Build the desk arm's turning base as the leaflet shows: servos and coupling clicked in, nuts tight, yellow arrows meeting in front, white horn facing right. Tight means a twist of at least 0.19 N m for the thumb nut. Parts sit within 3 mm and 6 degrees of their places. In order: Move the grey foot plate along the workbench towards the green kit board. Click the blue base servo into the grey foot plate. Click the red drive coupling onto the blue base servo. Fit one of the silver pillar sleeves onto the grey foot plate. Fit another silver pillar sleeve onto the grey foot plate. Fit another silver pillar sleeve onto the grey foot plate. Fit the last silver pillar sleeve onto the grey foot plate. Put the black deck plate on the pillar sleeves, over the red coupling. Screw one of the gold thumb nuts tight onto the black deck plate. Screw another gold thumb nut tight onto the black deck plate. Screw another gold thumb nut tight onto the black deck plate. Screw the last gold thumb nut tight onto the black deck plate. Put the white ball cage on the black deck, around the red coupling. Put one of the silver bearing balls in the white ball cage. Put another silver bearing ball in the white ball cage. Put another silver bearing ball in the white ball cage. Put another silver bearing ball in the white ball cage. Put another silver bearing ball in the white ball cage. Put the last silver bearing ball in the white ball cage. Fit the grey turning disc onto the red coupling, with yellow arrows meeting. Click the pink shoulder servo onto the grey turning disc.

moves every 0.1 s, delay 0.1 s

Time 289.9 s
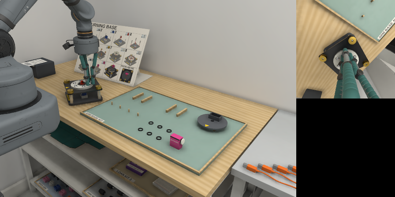C526 R436608525500600500554500416017e415499483

hold
R499499500
R499489500
R501477500
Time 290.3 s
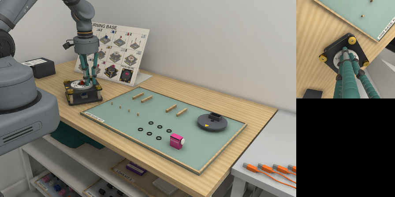C526 R436608525500600500554500416022e415499483

R510466496
R521464490500499500540
R536478484499500500540
R547494478499500500540
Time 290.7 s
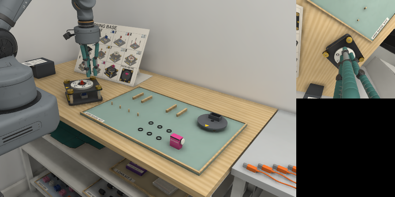C526 R442594522500600500554500416023e418492477

R552505475499500501540
R553508475500500501540
R552508475500500500540e533507494
R551508475500500499540e532509494
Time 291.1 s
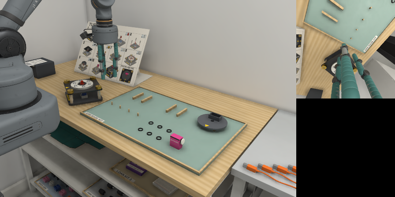C526 R464596512499600500554501416056e432493474

R550508476500500499540e533509494
R552508476500500499540
R553508476500500500540
R551508475500501500534
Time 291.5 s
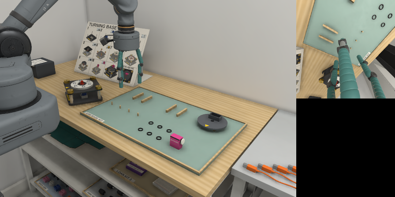C526 R485599502499600500555500416092e448497471

R551508476
R551508476500500499500
R551508476
R551508476
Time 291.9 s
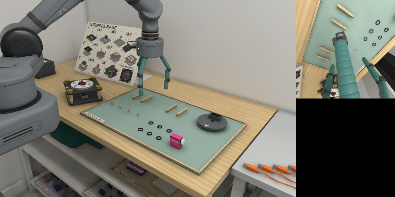C526 R508603491499600500554500416121e465502467

R551508476
R551508476e537520487
R551508476
R551508476
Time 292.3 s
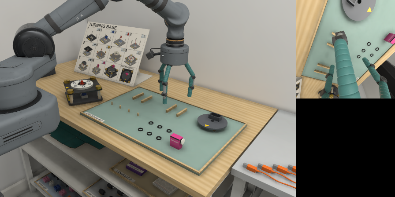C526 R530606481499600500554500416121e482510462

R551508476
R551508476
R545508479
R538509483
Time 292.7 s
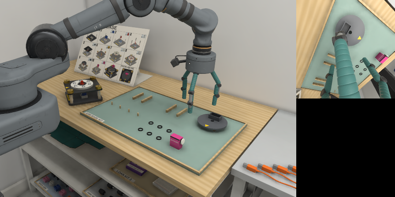C526 R551609471499600500554500416121e500520455

R526509489
R516508493
R507504498
hold
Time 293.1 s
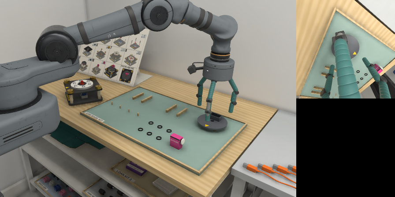C526 R561613466499600500554500416121e507526451

R500500501500500499500
hold
R500502500
R500511500
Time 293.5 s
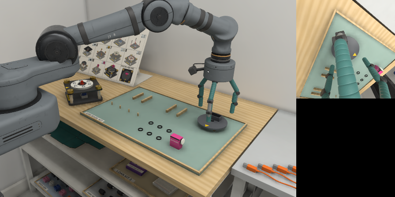C526 R561613466500600500554500416121e506526451

R499520500
R500521500
R500516500
R500509500
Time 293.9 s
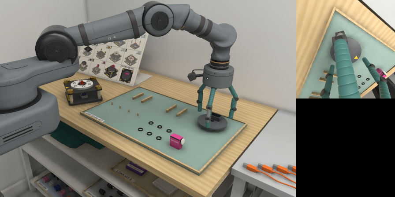C526 R561621466500600500554500416121e507530452

hold
hold
R500500500500500500460
R500500500500500500460
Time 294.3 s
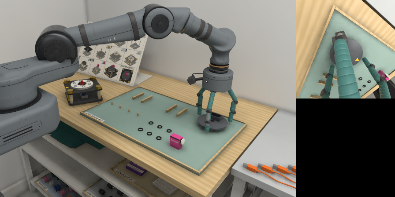C526 R561622466500600500554500416121e507531452

R500500500500500500460
R500500500500500500460
R500500500500500500460
R500500500500500500490
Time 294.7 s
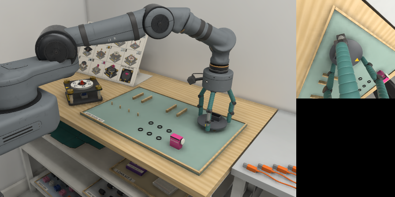C526 R561622466500600500554500416108e507531452

R500500500500500500490
R500500500500500500490
R500499500
R500490500500501500500
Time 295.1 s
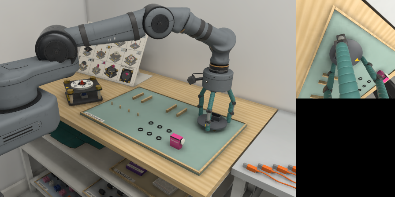C526 R561622466500600500554500416108e507531452

R497479502500503500500
R483472508500504500500e482480508
R468473514500504500500e469472513
R457481520499504500500e463470517
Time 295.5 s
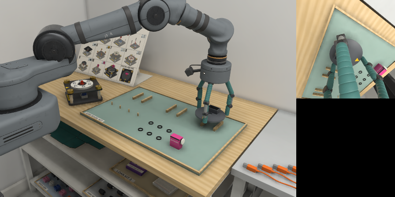C526 R555612469501600501550500413108e500522454

R452489522499504501500e461476518
R450494522499505501500
R449495522499505501500
R449495522499504501500
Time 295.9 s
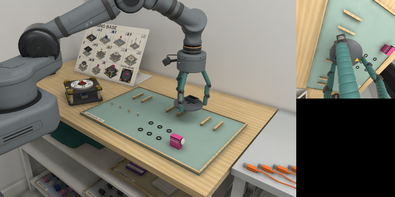C526 R534608478501600500544500410108e482512461

R450496522500504501500
R450496522500505501500
R450495523500505501500
R450495523499504501500
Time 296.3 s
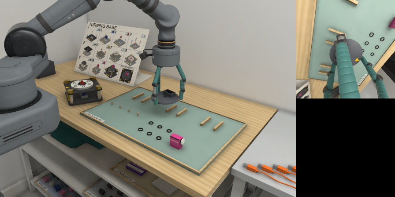C526 R512607488501600500537500407108e465505466

R450496523499504501500
R450496522500504501500
R450495522500504501500
R451495522500504501500
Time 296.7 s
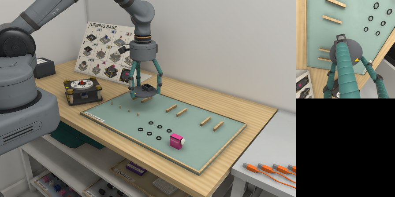C526 R491605498500600500531500405108e449500471

R451496523500504500500e464495508
R450496523500505500500e463497507
R450495522500505501500
R451495522500504501500
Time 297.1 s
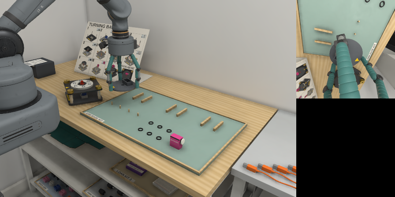C526 R469603507500600500524500403108e434497474

R451495523500504501500
R450496522500504501500
R450496522500504500500
R450496523500504500500
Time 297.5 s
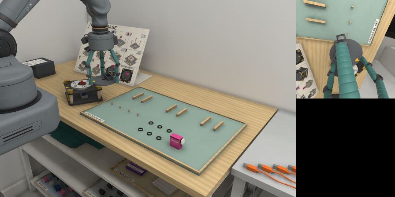C526 R448601517500600499518499402108e420496477

R452497522500504500500
R457502519500504501500
R466506515501504501500
R478510510501503501500
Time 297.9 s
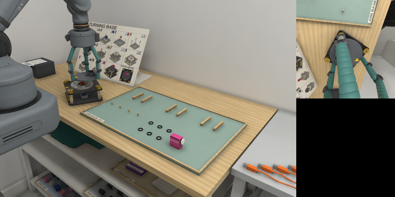C526 R430602525500600499512499401108e410497481

R489511505
R497507502500501500500
hold
hold
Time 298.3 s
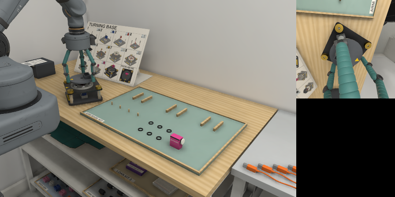C526 R427605526500600499510499400108e409499482

hold
R500502500
R500503500500501500500
R500503500
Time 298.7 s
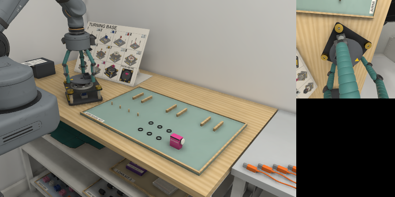C526 R427605526500600499509499400108e409499482

R500503500
R500504500
R500504500
R500505500
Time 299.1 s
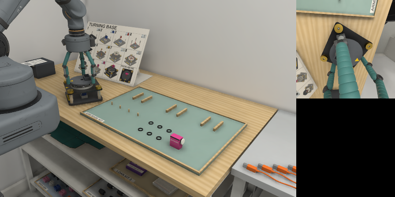C526 R427607526500600499509499400108e409500483

R500505500
R500504500
hold
hold
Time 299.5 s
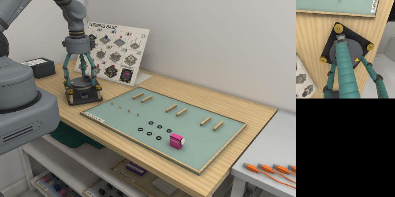C526 R427609526500600499509499400108e409500483

R500500500
hold
R500500500500500500510
hold
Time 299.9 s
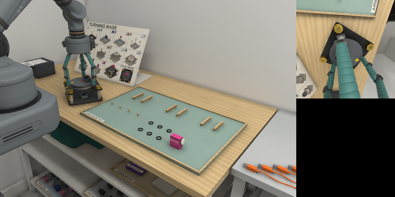C526 R427609526500600499509499400108e409500483

hold
hold
hold
hold
R500495500500499500500e497499495
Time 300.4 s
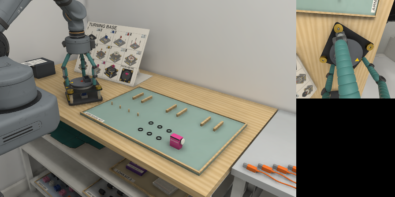C526 R427609526500600499509499400118e409500483

R500485500500498500500
R500471499500496500500
R501458500500493500500
R509458492499492500460
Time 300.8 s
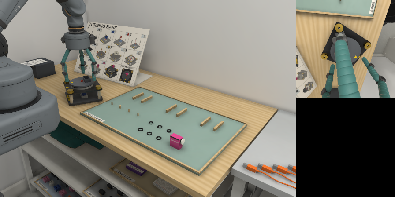C526 R427600526500600500513500401118e408495479

R521469479499493500460
R532485469499493500460
R537498464500493500460
R539505463499493500460
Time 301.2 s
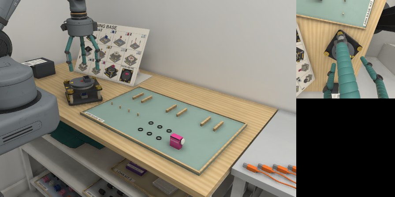C526 R437589517500600500525500403099e412488470

R538507462499492500460
R539508462499492500460
R538508462499493500462e520502487
R538508463499493500500
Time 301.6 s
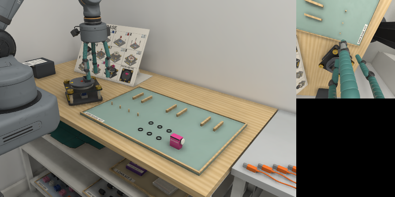C526 R453592500500600500536500407063e421487464

R537508463499492500500
R539508462499493500500
R539508462499493500500
R538508463500493499500
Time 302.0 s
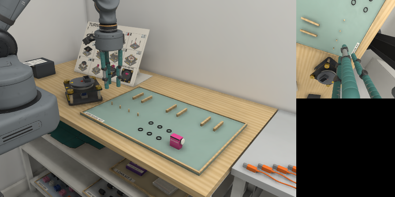C526 R470596484499600500546500411038e432487459

R538508463500492499500
R538508462499492500500
R538508462499493500500
R538508462500493500500
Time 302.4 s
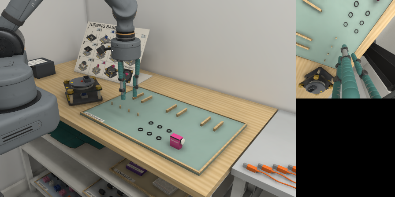C526 R486599468499600500556500417038e445489453

R538508463500492499500
R538508463499492499500e529511485
R538508463499493499500e529514484
R537508463500493500500
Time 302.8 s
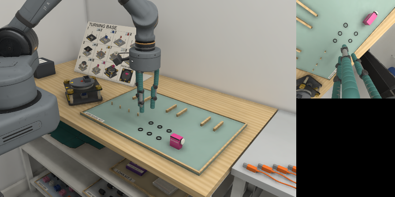C526 R502603453500600500565500424038e458494446

R538508463500493500500
R535508466500493499500
R530508471500493499500
R522508478500493499500
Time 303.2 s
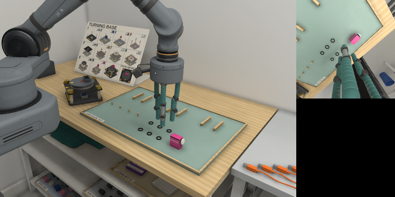C526 R518606437499600500573501432038e472499439

R514508486500495499500
R508506493
R503503498
hold
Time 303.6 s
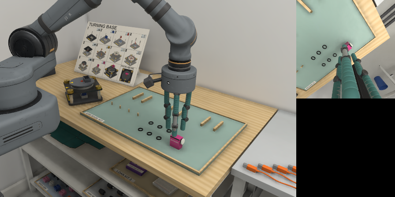C526 R524609432500600500577500436038e476502436

hold
hold
R500511501
R499521501
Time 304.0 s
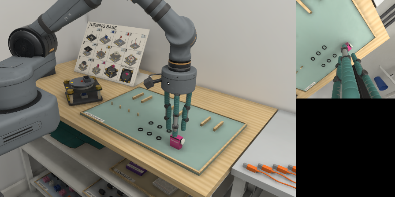C526 R524609432500600500577500436038e477503436

R499523501
R500518500
R500509500
hold
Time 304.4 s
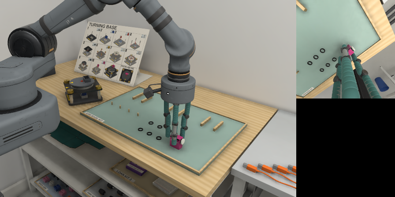C526 R523618432500600500577500436038e479507436

hold
R500500500500500500462
hold
hold
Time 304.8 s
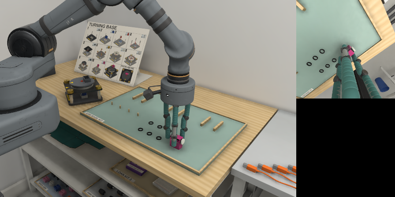C526 R523618432500600500577500436034e479507436

hold
hold
hold
hold
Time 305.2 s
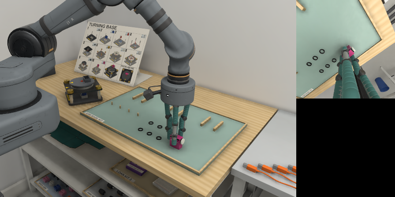C526 R523618432500600500577500436024e479507436

hold
R500498501
R498490503500502500500
R494482506500503500500
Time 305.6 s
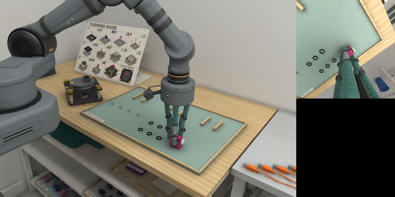C526 R523618433500600500576500435024e478506437

R484477516500504500500
R474478527500505500500
R467483535499505500500e467485520
R465488538499504501500e466490520
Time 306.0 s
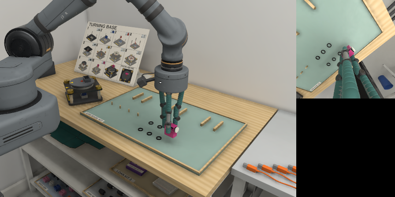C526 R515608441501600500572500430024e467498443

R464491539500504501500e470490520
R464492538500505501500e470489518
R464493538500505501500e471490518
R464491539500505500500e470491517
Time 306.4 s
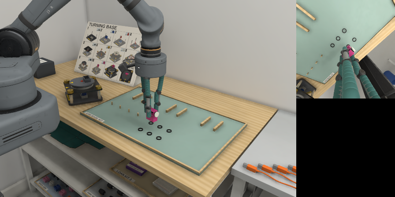C526 R500605458500600500567499426024e453494451

R464491539501505500500
R464491538501505501500
R464492538500504501500
R464492539500504500500
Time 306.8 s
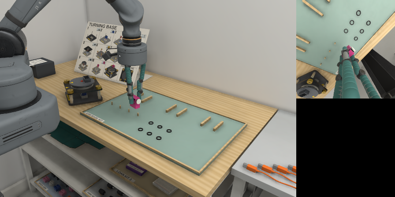C526 R484601474500600500561499421024e440490458

R463492539500505500500
R463491539501505501500
R464491539501505501500
R464492539501505501500
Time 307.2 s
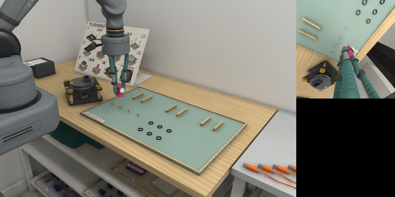C526 R468597491500600499555499417024e429489464

R464492539501505500500
R464492538500504500500
R464492538500504500500
R464492539501505500500
